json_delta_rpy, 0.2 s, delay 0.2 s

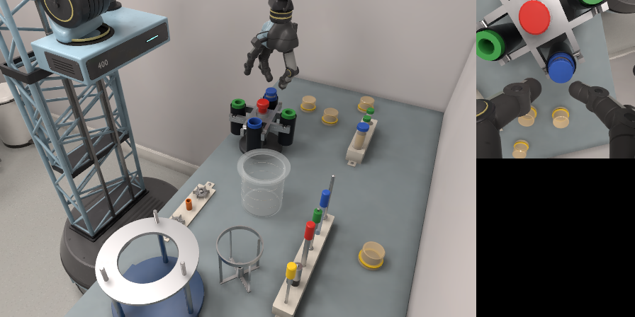R 558 244 207, -1 0 -100, -94 34 1, 32, tips 0 -29 176, 30 95 175, 0 26 178, -30 96 176. Base. Camera 977 -676 746, -39 65 -65, 86 51 0

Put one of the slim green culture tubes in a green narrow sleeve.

{"arm": {"position": {"x": 40.3, "y": 17.6, "z": -3.7}, "rotation": {"roll": 0.0, "pitch": 0.0, "yaw": 0.3}, "grip": 0.22, "index": {"index_x": 0.0, "index_y": 9.9, "index_z": -6.9}, "ring": {"ring_x": 0.0, "ring_y": 5.0, "ring_z": -3.0}}}
